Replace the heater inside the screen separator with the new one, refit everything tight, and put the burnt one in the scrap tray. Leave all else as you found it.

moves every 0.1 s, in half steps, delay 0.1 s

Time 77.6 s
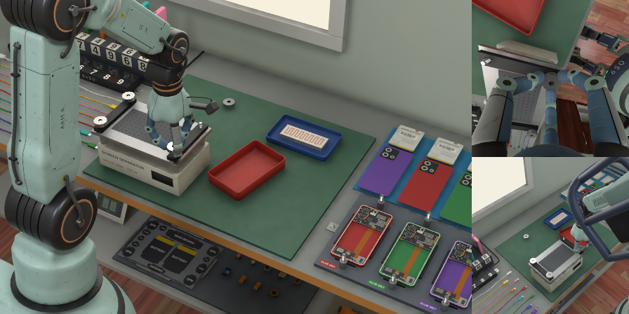C542 R462766561500600500431500428023t500482646i519510646m484510646e427647506

hold
R500482500t500512494i485491492m513494493
R502468504500504500500t500511495i487492493m511495494
R508468519500524500500t500508497i490494495m508496496
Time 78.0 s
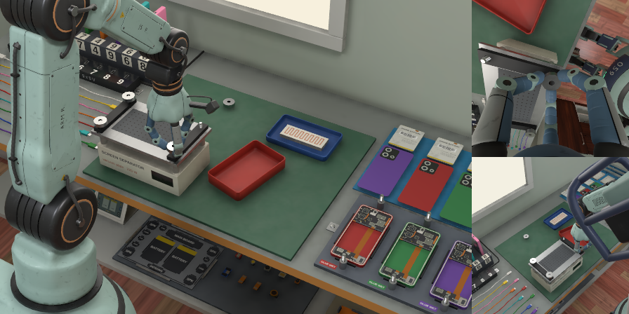C542 R462764562500600500431500428023t500482646i519510646m485511646e426646504

R516476537500550500500t500505498i492496497m505497498
R522486556500578500500
R527494570500600500500t500506497i491495496
R531496577500608500500t500507497i490494495m507496497
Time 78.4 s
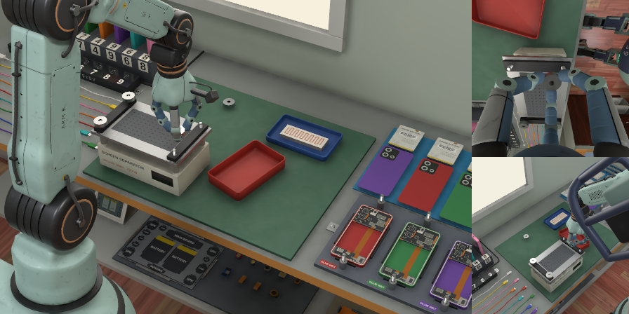C542 R465759571500600500406500465024t500482647i519511647m484511646e430648511

R534496586501612502500i489494495
R534498586503610501500i490494496
R534498586502610499500
R533498585500610500500
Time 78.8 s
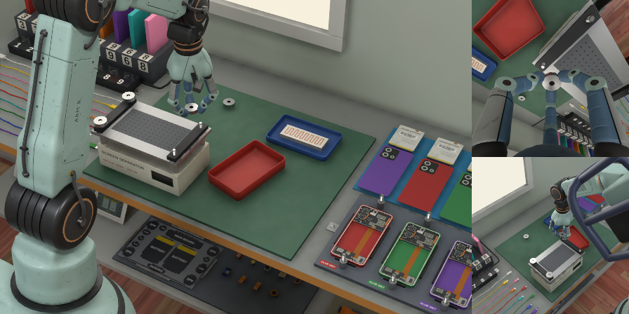C542 R473758590500600499412500548024t500482646i519511646m484511646e437655526

R533502585502612499500
R533516580502610499500
R529536573503610501500
R523560558503608501500
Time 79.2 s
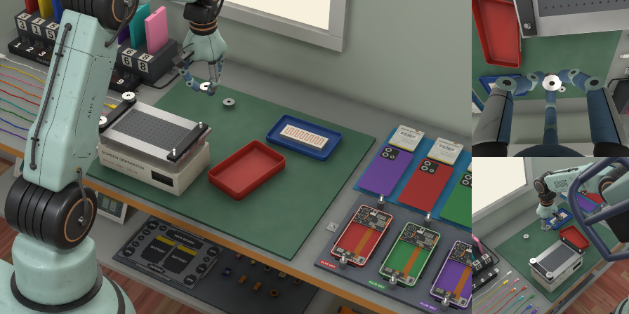C542 R480760608500600499477501597024t500482646i519511647m484511646e444665540

R517578543502600499500t501506498i491495496m507496497
R512586530502572499500
R509592525502544499500
R508594523502520499500t501506498i490494495
